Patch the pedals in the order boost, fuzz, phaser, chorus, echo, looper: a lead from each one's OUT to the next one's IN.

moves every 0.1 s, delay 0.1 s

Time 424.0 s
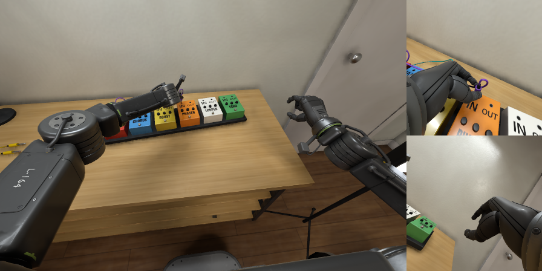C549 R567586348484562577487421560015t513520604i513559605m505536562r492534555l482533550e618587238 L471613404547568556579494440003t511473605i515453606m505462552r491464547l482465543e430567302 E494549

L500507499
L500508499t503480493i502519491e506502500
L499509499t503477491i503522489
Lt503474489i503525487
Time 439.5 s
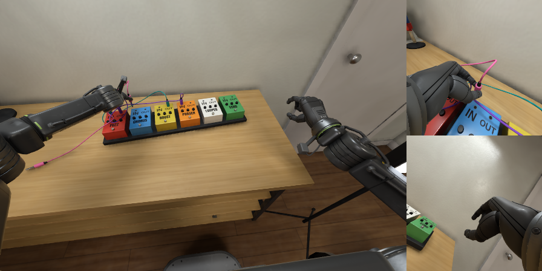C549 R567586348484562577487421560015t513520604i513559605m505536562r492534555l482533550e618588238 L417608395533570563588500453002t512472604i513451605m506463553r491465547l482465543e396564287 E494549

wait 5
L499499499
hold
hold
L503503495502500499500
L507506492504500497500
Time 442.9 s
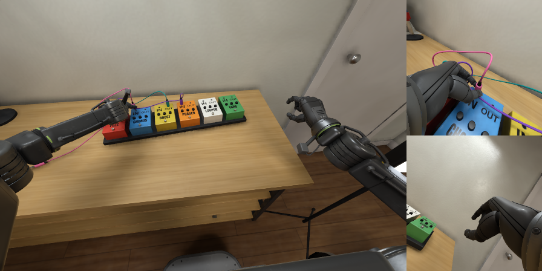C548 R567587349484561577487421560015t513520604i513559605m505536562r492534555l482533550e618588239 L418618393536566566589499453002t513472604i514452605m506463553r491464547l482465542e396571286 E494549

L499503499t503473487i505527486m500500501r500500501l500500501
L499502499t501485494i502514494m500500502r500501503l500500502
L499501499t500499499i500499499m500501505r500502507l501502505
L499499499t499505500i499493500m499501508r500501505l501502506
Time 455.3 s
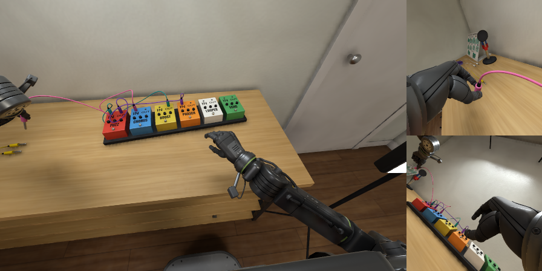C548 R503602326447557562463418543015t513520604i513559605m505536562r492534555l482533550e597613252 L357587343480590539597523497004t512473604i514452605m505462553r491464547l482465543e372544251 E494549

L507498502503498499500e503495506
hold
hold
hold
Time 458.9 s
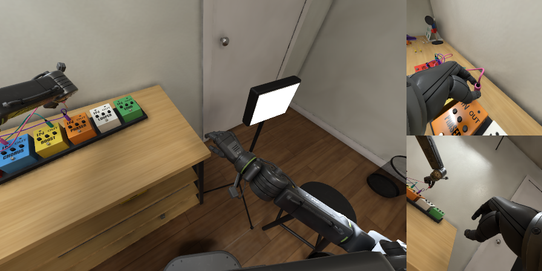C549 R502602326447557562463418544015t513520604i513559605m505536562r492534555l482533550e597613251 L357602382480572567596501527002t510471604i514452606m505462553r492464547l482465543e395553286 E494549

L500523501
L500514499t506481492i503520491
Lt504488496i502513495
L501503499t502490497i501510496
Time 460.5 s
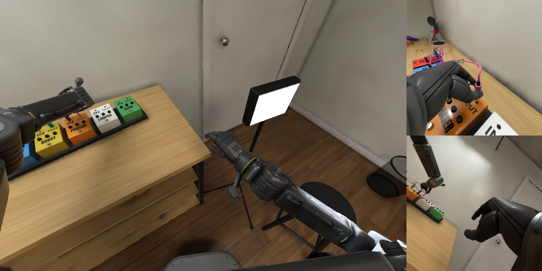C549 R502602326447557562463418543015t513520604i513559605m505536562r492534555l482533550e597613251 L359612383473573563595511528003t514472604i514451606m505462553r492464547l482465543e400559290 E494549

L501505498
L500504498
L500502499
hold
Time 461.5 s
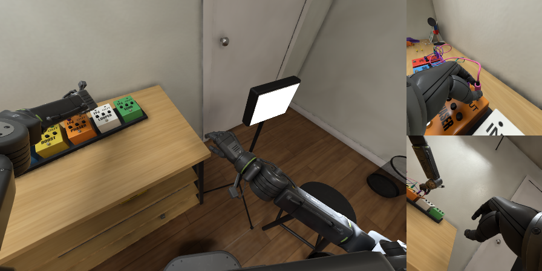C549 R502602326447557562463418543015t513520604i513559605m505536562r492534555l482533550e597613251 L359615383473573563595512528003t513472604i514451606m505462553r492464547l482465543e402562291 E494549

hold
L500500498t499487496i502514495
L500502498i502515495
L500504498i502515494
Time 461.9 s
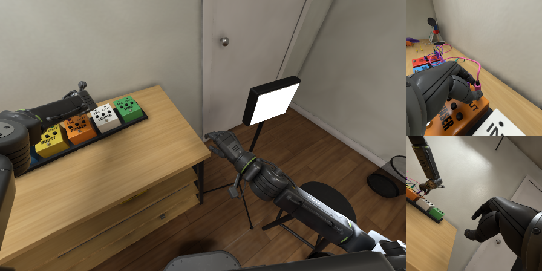C549 R502602326447557562463418543015t513520604i513559605m505536562r492534555l482533550e597613251 L359615383473573563595512528003t513472604i513451606m505462553r492464547l482465543e401562291 E494549

L500505499
L501507499t500485495i503516494
L500508499t500481493i504518492
L500509499t500478491i504521490
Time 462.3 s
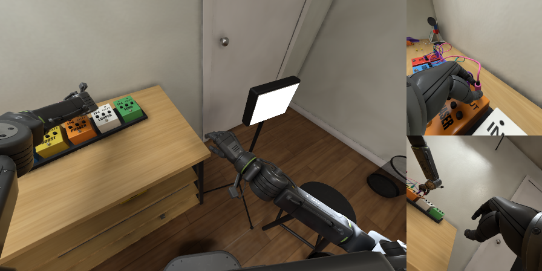C548 R502602326447557562463418543015t513520604i513559605m505536562r492534555l482533550e597613252 L359616383473573563595512528003t514472604i513452606m505462553r492464547l482465543e402563292 E494549

L499510499t500476490i505524488
Lt500474488i506527486
Lt500471486i506529483
hold
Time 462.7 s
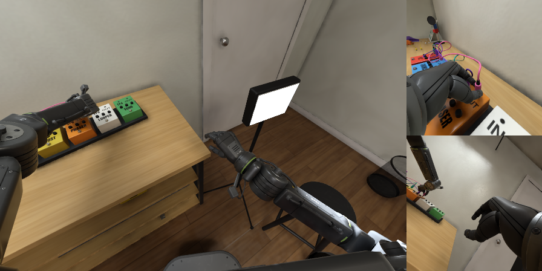C548 R502602326447557562463418543015t513520604i513559605m505536562r492534555l482533550e597613252 L359618383472573563595512528002t514472604i513452606m505462553r492464547l482465543e403564292 E494549

Lt500472486
hold
hold
Lt499485495i502516494
L500502498t500500501i500501500
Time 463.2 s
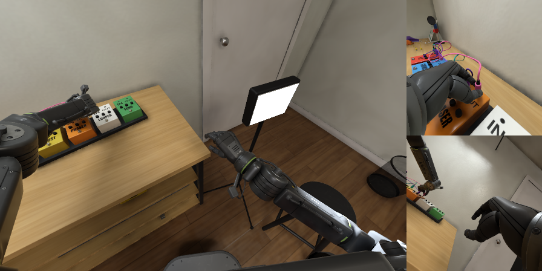C548 R502602326447557562463418543015t513520604i513559605m505536562r492534555l482533550e597613252 L359618383472573563595512528002t514471604i514452606m505462553r492464547l482465543e403565292 E494549

L500501498t500501500i500499500
L500500498500499500500t500502500i501499500
L500495498501497498500t499501499i500498499
L501490499502495496500t500502499i500497499
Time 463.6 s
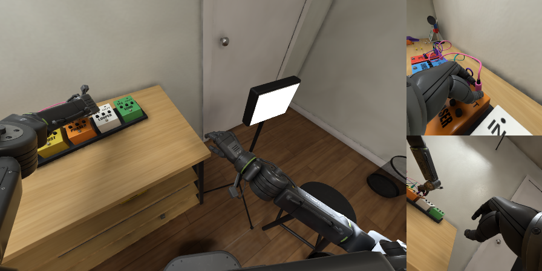C549 R503602326447557562463418543015t513520604i513559605m505536562r492534555l482533550e597613251 L359618383472573563595512529006t515475604i514450606m505462553r492464547l482465543e403564292 E494549

L501486499503493494500t499503500i499496500
L501485499503492493500
L501486499503492493500t500501500i500497500m500501502r500501502l500501502
L502488500502493494500t499499500m500501503
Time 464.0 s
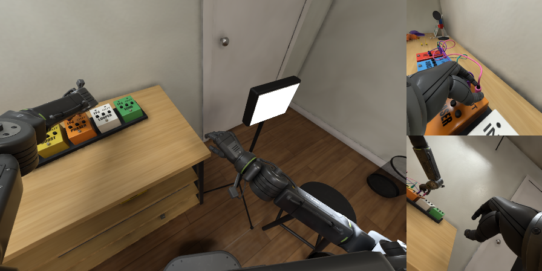C549 R502602326447557562463418543015t513520604i513559605m505536562r492534555l482533550e597613251 L359615383472573563593505536011t514477604i513446606m505462553r492464547l482465543e403563292 E494549

Lt499499500i500499500m500501506r500502505l501502505
L501495499m500500504r500501503l500501502
Lm500500503l501502503
Lm500500502r500500502l500501502
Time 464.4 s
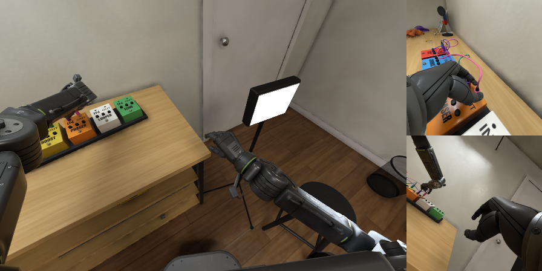C549 R502602326447557562463418543015t513520604i513559605m505536562r492534555l482533550e597613251 L360612383472573562591500540010t513476604i513444606m506463558r492466552l482467547e405562293 E494549

hold
Lm500500502
Lt499496501i500506500m500500503r500501503l500500502
L501499499501501500500
Li500506500
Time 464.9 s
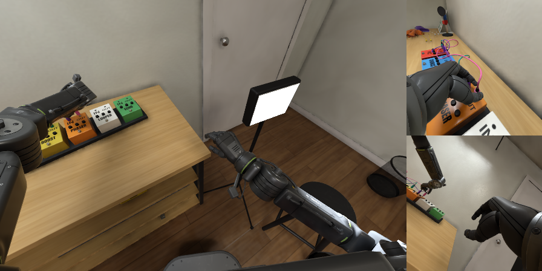C549 R502602326447557562463418543015t513520604i513559605m505536562r492534555l482533550e597613251 L360612383472573562592500540006t512474605i513448606m506464562r492466555l482468550e405562293 E494549

L500498499t500494500i501507500
Lt500493500i501506500
L500499499t500493499i501507499
L501500499t500497499i500504499
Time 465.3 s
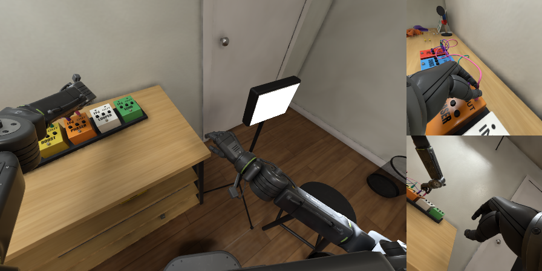C549 R503602326447557562463418543015t513520604i513559605m505536562r492534555l482533550e597613251 L359612384473573563592500540000t512470605i514453606m506463562r492467556l482468550e405562293 E494549

L501501498t501492497i501509497m500500499r500499499l501500499
L501503498t502486495i503515494m500500497r500500497l501500498
L500505498t502483494i503517493
L500507499i503517493m500500497l501500498
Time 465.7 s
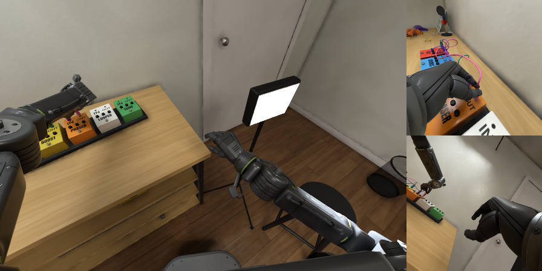C548 R502602326447557562463418543015t513520604i513559605m505536562r492534555l482533550e597613251 L359613384473573563592500540000t513469605i515455606m506463561r492466554l482468549e405562293 E494549

L500509499m500500497r500500498l501500498
L500512500r500500498
L501515500m500500497r500500498l500500498
L501516500
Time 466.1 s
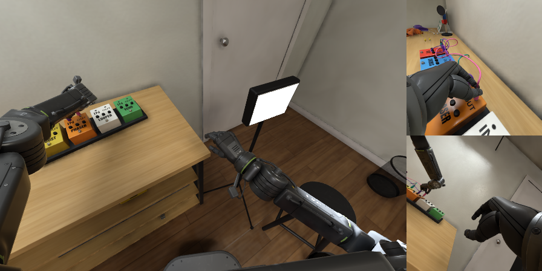C548 R502602327447557563463418543015t513520604i513559605m505536562r492534555l482533550e596613252 L359614385472572564592500540000t515469605i514456606m506463557r492467552l483467547e406564295 E494549

L501517500t500483493m500500497r500500498l500500498
hold
L501508499
Lm500499498r500499498l500499499
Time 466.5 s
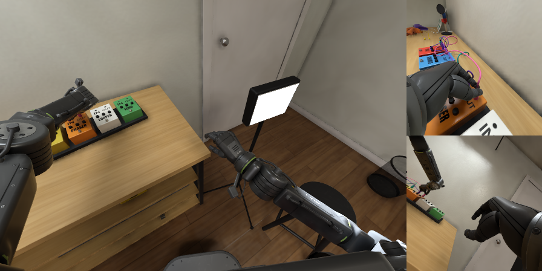C548 R502602327447557562463418543015t513520604i513559605m505536562r492534555l482533550e597613252 L359616384472572564592500540000t515469605i514456606m506463554r492467550l482467545e407566295 E494549

hold
hold
hold
L502508500e502511500
Lr499499499l500499499e501515497
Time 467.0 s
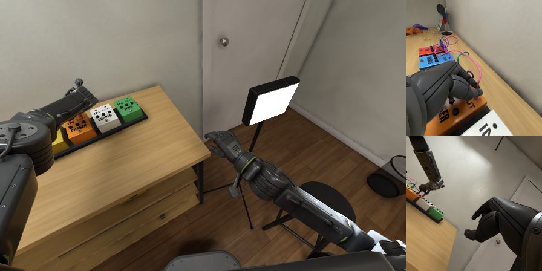C548 R502602327447557562463418543015t513520604i513559605m505536562r492534555l482533550e596613252 L359616384472572564592500540000t515469605i514456605m506462553r492466548l482467544e407566295 E494549

hold
Le502516497
Le504517498
hold
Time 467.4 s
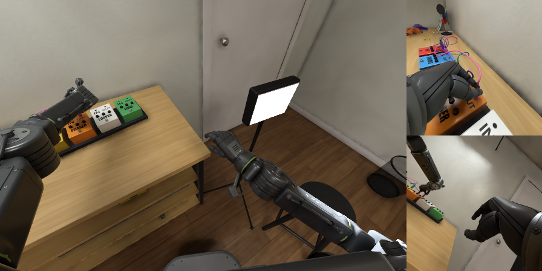C548 R502602327447557562463418543015t513520604i513559605m505536562r492534555l482533550e597613252 L359616385472572563592500540000t515469605i514456606m506462553r491465548l482466543e407569294 E494549

Le506516499
Lr500499499l500499500e507516499
Le508517499
Le509515500
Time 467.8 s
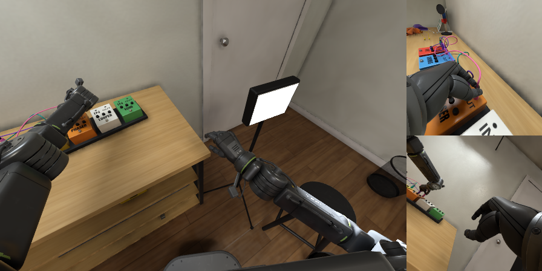C548 R502602327447557562463418543015t513520604i513559605m505536562r492534555l482533550e597613252 L359616385472572563592500540000t515469605i514456606m506462553r491465547l482465543e408574294 E494549

hold
Le507509501
hold
hold
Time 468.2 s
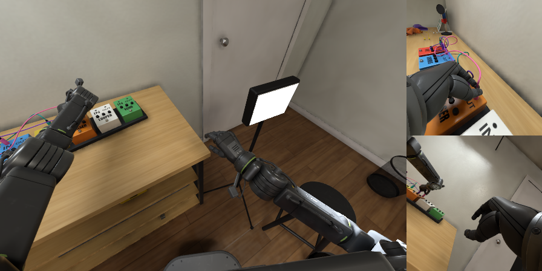C548 R502602327447557562463418543015t513520604i513559605m505536562r492534555l482533550e597613252 L359616385472572564592500540000t515469605i514456606m506462553r491464547l482465543e410578293 E494549

hold
hold
R499496501499501500500 L502498497
R499493502498501500500 L503489495t499489496i502510496m500500502r500500501l500501501
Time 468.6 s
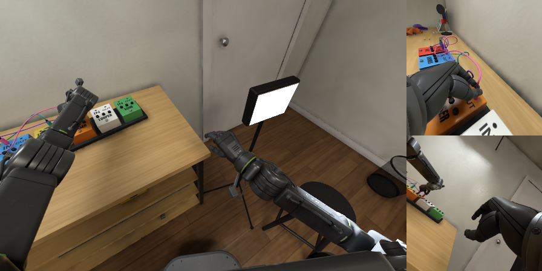C548 R502602327447557563463418543015t513520604i513559605m505536562r492534555l482533550e597613252 L359616385472572564592500540000t515469605i514456606m506462553r491464547l482465543e410578294 E494549

R498492503497501500500 L504483491499501500500t499501499i500497499m500501506r500501503l501501502
R500493501498501499500 L506478488t499510500i499488500r500502507l501501504
R501494499498501500500 L507477484500502501500t499512500i498486499m500500505r500501505l501502505
R501494500498501500500 L508479484500503501500i498487500m500500505
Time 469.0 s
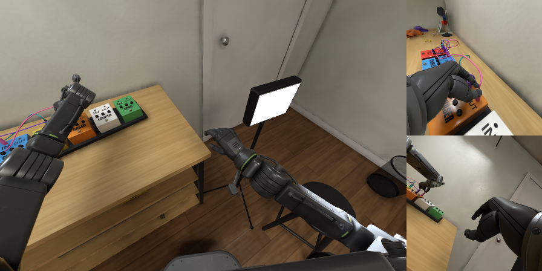C549 R502599327448559561463420546015t513520604i513559605m505536562r492534555l482533550e598612255 L361610381473573563592501539008t513475604i513447605m506463558r491466552l482466547e403581287 E494549

R499496502498501500500 L509478489501504502500t499505500i499494500m500501503r500500502l500501503e477493485
R498496504498502499500 L508478488501505502500t500501500i500499500m500500503e465469483
R498494507497502499500 L508475480499509505500r500500502e454452474
R498492509495503499500 L508475468497514507500e450452463
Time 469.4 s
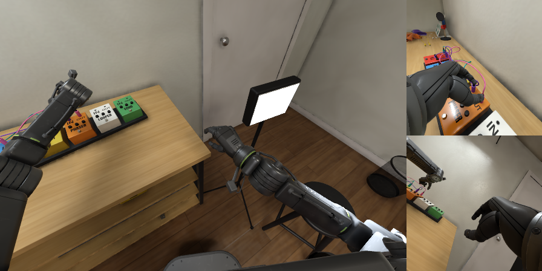C549 R502598328449561561463421549015t513520604i513559605m505536562r492534555l482533550e597611257 L364602377474571566594504533015t513480604i513441605m506463562r492466554l482467550e392574280 E494549

R497491512493503499500 L511479458496518508500r500500501e453465453
R496492513493504499500 L515484454496521509500e459478447
R496492512493504499500 L519490452497521509500e466486447
R497493511493504499500 L521493452498522510500
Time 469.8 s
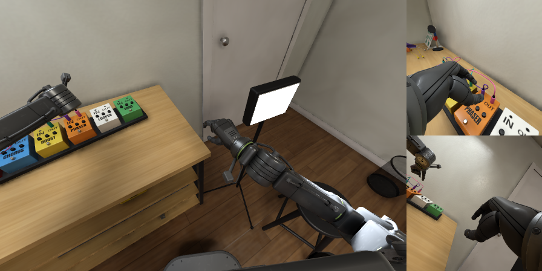C548 R501596333452566558464425556015t513520604i513559605m505536562r492534555l482533550e595610264 L367596365480571568598514515015t513480604i513441605m506463562r492466555l482467550e380565269 E494549

R498495509493504499500 L521495452498522510500
R498496510493504499500 L521496452498522510500
R498497511494504499500 L521497452498521511500
R498498511494503499500 L522498452499520513500
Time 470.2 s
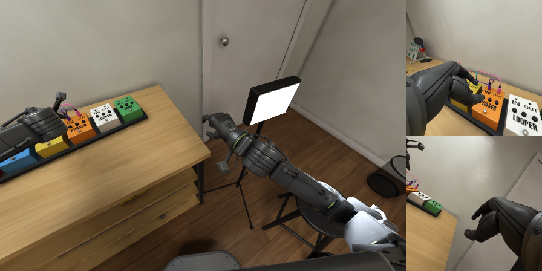C548 R500594336455571554466430563015t513520604i513559605m505536562r492534555l482533550e592610270 L374595350488570570596525491015t513480605i513441605m506463562r492466555l482467550e371562251 E494549

R498498511494503499500 L522499452500519515500
R498498510495503499500 L522500453500518515500
R498499509496502500500 L520500456500515514500
R498499507497502500500 L518499462500511511500
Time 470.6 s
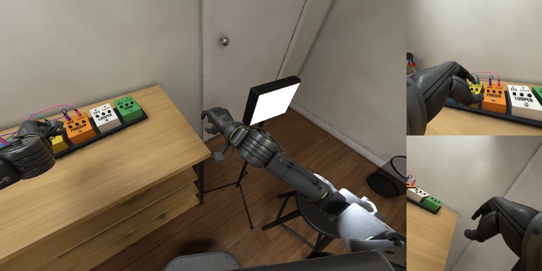C548 R499594340458575551468435569015t513520604i513559605m505536562r492534555l482533550e589609275 L381594334492569572587540471015t513480605i513441605m506463562r492466555l482467550e368559234 E494549

R499500505498501500500 L512499475500507506500
hold
L503500496
hold
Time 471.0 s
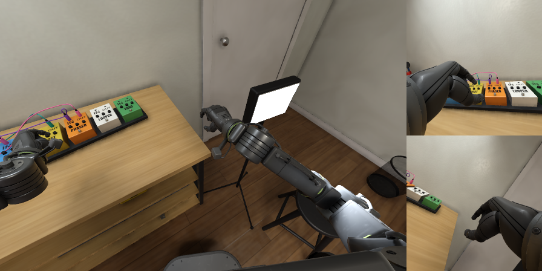C548 R499594342459576550469437571015t513520604i513559605m505536562r492534555l482533550e587609277 L385594327492569572581546465015t513480605i513441605m506463562r492466555l482467550e367556226 E494549

R501499499
L500499499
B500502501
B500505502
B499511505
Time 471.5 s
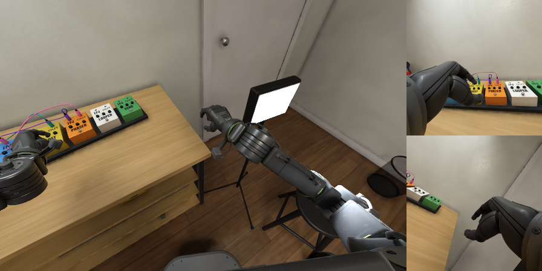C548 R498594342459576550469437571015t513520604i513559605m505536562r492534555l482533550e587609277 L385594326492569572581546464015t513480605i513441605m506463562r492466555l482467550e367556225 E494549

B499517507
B499523510
B499528513
B498533515
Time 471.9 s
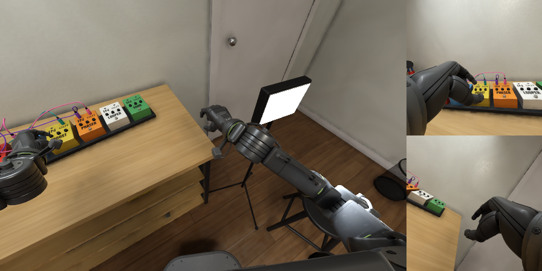C548 R498594342459576550469437571015t513520604i513559605m505536562r492534555l482533550e588609277 L384594326492569572581546464015t513480605i513441605m506463562r492466555l482467550e368556226 E494549

B498537517
B497542519
B497547522
B496552523
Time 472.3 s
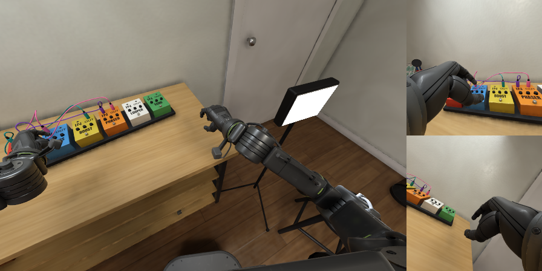C549 R498594342458576550469437571015t513520604i513559605m505536562r492534555l482533550e589609277 L384594326492569572581546464015t513480605i513441605m506463562r492466555l482467550e369556226 E494549

B496555525
B496559527
B496562528
B496565529
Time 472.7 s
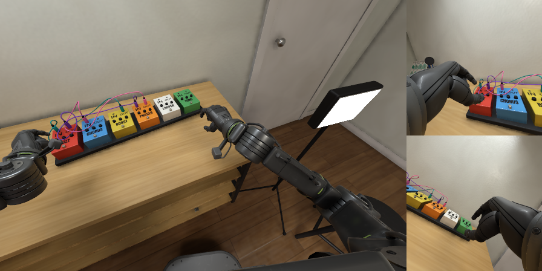C548 R498594342459576550469437571015t513520604i513559605m505536562r492534555l482533550e590609277 L385594326492569572581546464015t513480605i513441605m506463562r492466555l482467550e370556227 E494549

B495567530
B495569532
B495570532
B495571533
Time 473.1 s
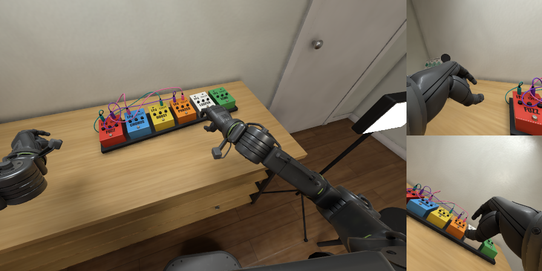C548 R499594342459576550469437571015t513520604i513559605m505536562r492534555l482533550e587609277 L385594326493569572581546464015t513480605i513441605m506463562r492466555l482467550e367556225 E494549

B494572533
B494573533
B495573533
B495572533
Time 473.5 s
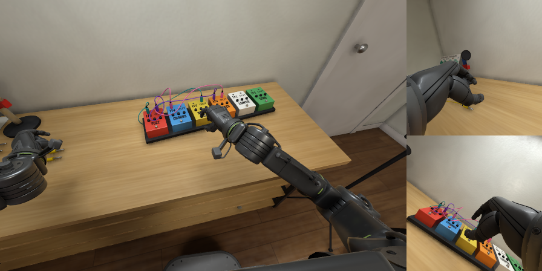C548 R499594342459576550469437571015t513520604i513559605m505536562r492534555l482533550e591609277 L385594326493569572581546464015t513480605i513441605m506463562r492466555l482467550e371556227 E494549

B495570532
B495569531
B495567530
B495565529
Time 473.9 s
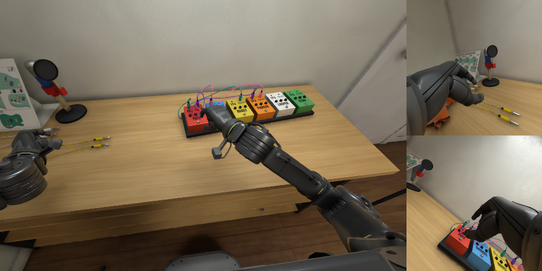C548 R499594342459576550469437571015t513520604i513559605m505536562r492534555l482533550e591609277 L385595326493569572581546464015t513480605i513441605m506463562r492466555l482467550e371556227 E494549

B496562528
B496559527
B496555526
B496551524
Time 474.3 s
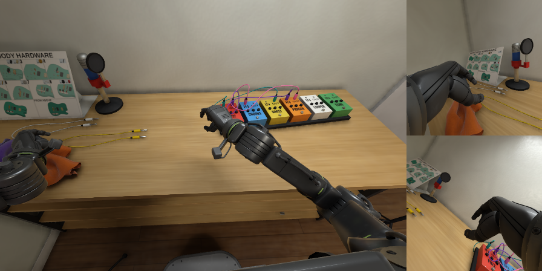C548 R499594342459576550468437571015t513520604i513559605m505536562r492534555l482533550e587609277 L385595326493569572581546464015t513480605i513441605m506463562r492466555l482467550e368556225 E494549

B497547521
B498543519
B498538517
B498532515
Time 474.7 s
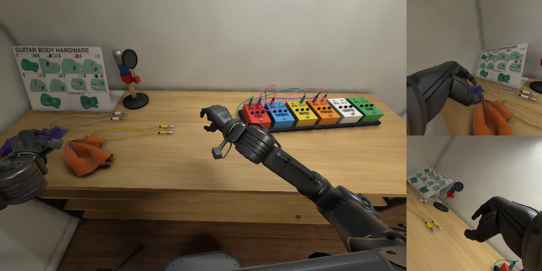C548 R499594342459576550468437571015t513520604i513559605m505536562r492534555l482533550e588609277 L385595326493569572581546464015t513480605i513441605m506463562r492466555l482467550e368556225 E494549

B498527512
B499522510
B499517508
B499511505
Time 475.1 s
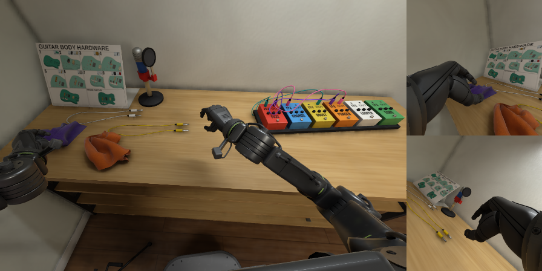C548 R499594342459576550469437571015t513520604i513559605m505536562r492534555l482533550e588609277 L385595326493569572581546464015t513480605i513441605m506463562r492466555l482467550e368556225 E494549

B500506502
hold
hold
hold
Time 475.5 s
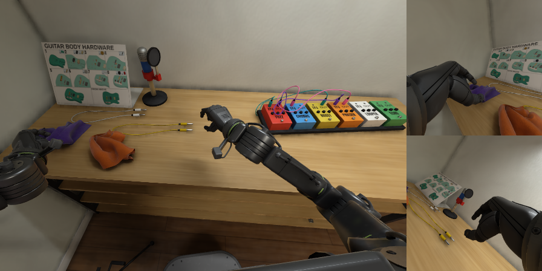C548 R499594342459576550469437571015t513520604i513559605m505536562r492534555l482533550e587609277 L385595326493569572581546464015t513480605i513441605m506463562r492466555l482467550e368556225 E494549

hold
hold
hold
hold
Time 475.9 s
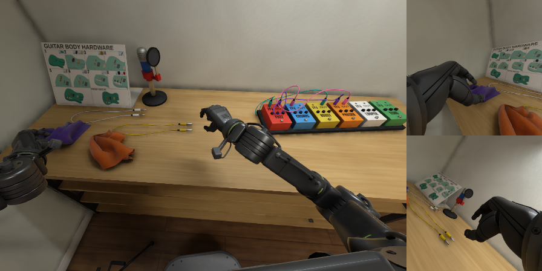C548 R499594342459576550469437571015t513520604i513559605m505536562r492534555l482533550e587609277 L385595326493569572581546464015t513480605i513441605m506463562r492466555l482467550e368556225 E494549

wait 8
Le501501501
Le501501501
Le501501501
Le500500501
Le501500501
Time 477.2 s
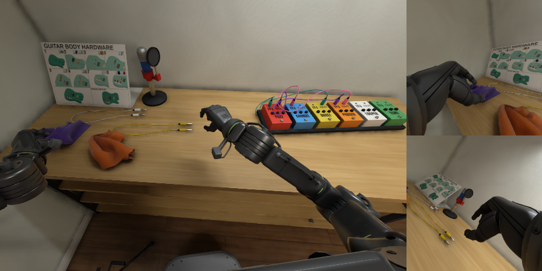C548 R499594342459576550469437571015t513520604i513559605m505536562r492534555l482533550e587609277 L385594326493569572581546464015t513480605i513441605m506463562r492466555l482467550e367556225 E494549

Le501500501
Le501501501
Le501501501
Le501501501
Le501500501
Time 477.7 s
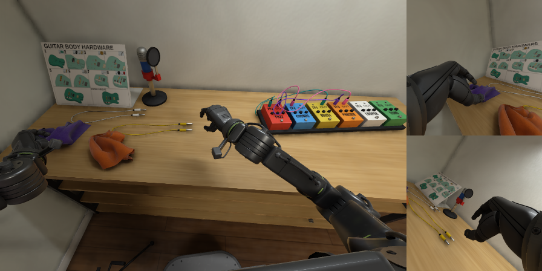C548 R499594342459576550469437571015t513520604i513559605m505536562r492534555l482533550e587609277 L385594326493569572581546464015t513480605i513441605m506463562r492466555l482467550e367556225 E494549

Le501500501
hold
hold
L506497501500505505500
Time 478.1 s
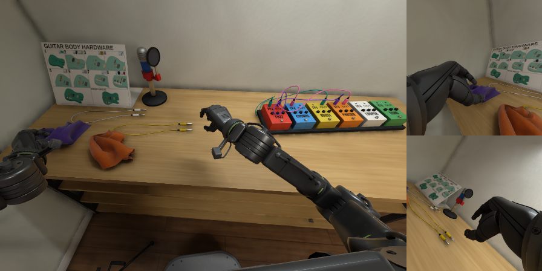C548 R499594342459576550469437571015t513520604i513559605m505536562r492534555l482533550e587609277 L385594326493569572581546464015t513480605i513441605m506463562r492466555l482467550e367556225 E494549

L512495502501510510500
L516493503501514514500
L516493504501515516500
L511495503501512512500
